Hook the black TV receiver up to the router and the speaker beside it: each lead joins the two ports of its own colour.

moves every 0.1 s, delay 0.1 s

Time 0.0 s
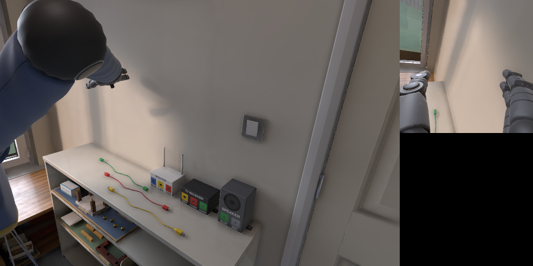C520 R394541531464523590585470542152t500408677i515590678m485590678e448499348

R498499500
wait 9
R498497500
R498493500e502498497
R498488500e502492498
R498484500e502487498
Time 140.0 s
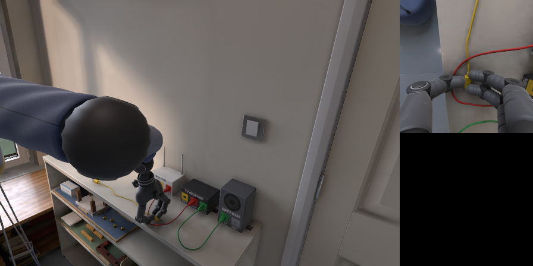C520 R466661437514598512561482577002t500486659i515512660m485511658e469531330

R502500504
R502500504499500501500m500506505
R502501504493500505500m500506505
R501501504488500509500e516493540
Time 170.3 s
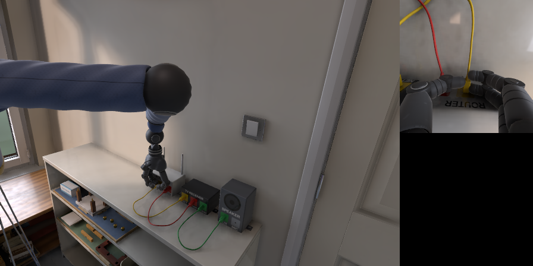C520 R460656482502600502418500558004t500487659i515512659m485515661e483523386

R499499500500500500500
R499500499501499501500
hold
hold
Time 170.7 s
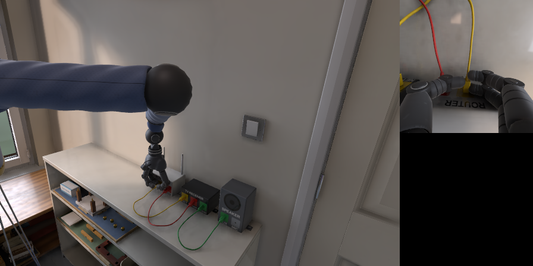C520 R460656482503600502418501557004t500486659i515511659m485515662e483523386

hold
hold
R499502500
R499502499
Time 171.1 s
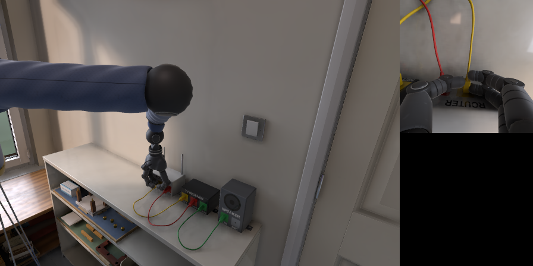C520 R460656482502600502418501557004t500486659i515511659m485515662e483523386

Rt500517487i500486492m500483489
Rt500504495i500498497m500494495
Rt500495499i500506500m500502498
Rt500493500i500508501m500503499
Rt500493501i500508502m500503499
R500501498501499502500t500493501i500504501
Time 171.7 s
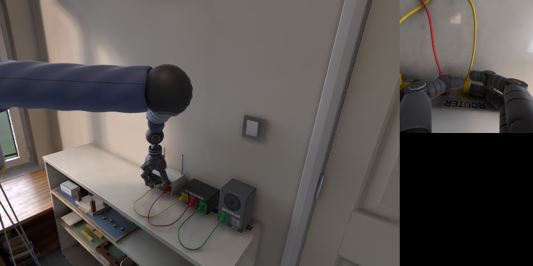C520 R460656482502600502418501557009t500484657i515516659m485517660e483523386

Rt500493502i500501500m500501500
R500502498t500493503i500499500
Rt500492504
Rt500492504
Rt500492504
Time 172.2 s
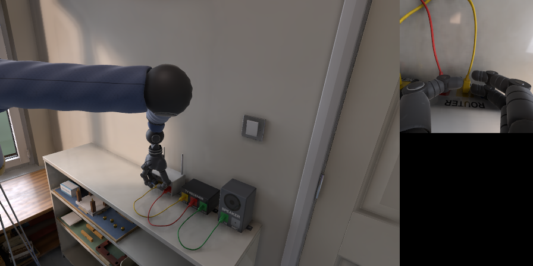C520 R460655482502600503417500556014t500482656i515519660m485519660e483523385

Rt500492504
R500501498t500492504
R498495496501500501500t500492504
R496487493t500495503
R494475485502500499500t500499501
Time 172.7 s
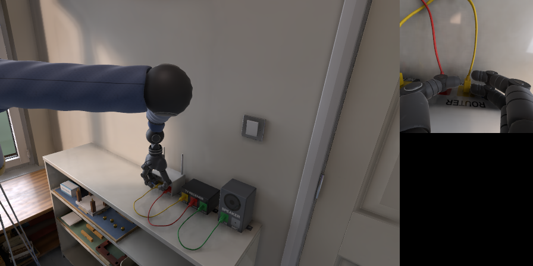C520 R460655481502600503417500556021t500475660i515519660m485519660e483523384

R493465477503499496500t500505499e497484466
R492463467503499493500t500506498
R492463461504500491500t500499498i500505500m500505500
R492465457504500490500t500489499i500514500m500513500
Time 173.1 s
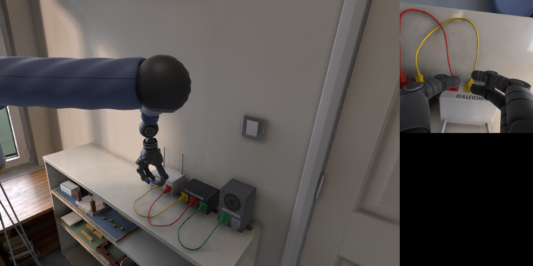C520 R458642472508599507417502556019t500477660i515519660m485519660e481517370

R493466458504500490500t500488499m500513500
R494470462504499491500i500509500
R494474468503499492500t500497500
R495481477502499494500
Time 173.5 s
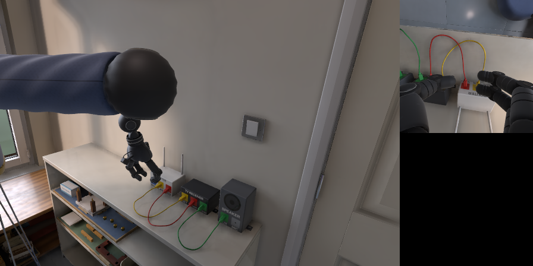C520 R456628454522597514417510556042t500467658i515531660m485532660e476515347

R497487486501500496500
R498494493
R499498499499500499500
R499499500
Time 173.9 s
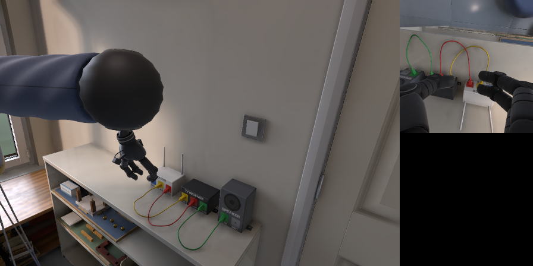C520 R455622447528595517418514555044t500466659i515533660m485533660e473515338

hold
hold
R498498500
hold
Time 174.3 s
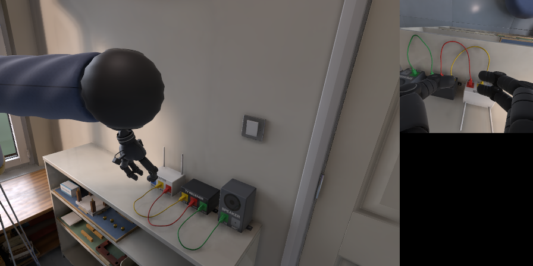C520 R455622447528595516418515555044t500466659i515533660m485533660e473515339

hold
hold
hold
hold
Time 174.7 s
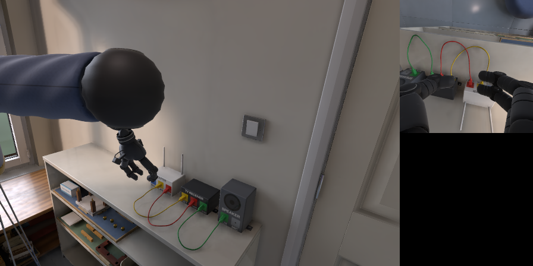C520 R455622447528595516418515555044t500466659i515533660m485533660e473515339

hold
hold
hold
hold
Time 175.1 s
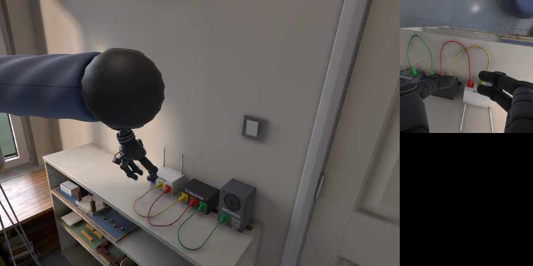C520 R455622447528595516418515555044t500466659i515533660m485533660e473515339

hold
hold
hold
hold
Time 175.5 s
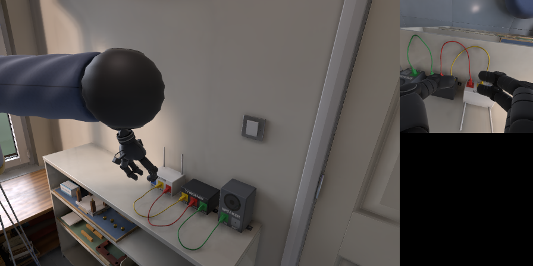C520 R455622447528595516418515555044t500466659i515533660m485533660e473515339

done
